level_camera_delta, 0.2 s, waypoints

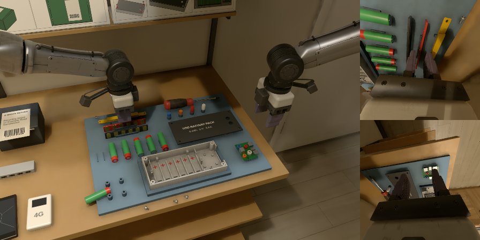R 271 564 615, 0 100 0, 32 0 -95, 51. L -144 621 657, 0 100 0, -32 0 95, 20. Base. Camera 688, 3 69 72, 100 -4 0

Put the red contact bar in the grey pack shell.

R500500500500500500500 L500514500500500500496 B500500500
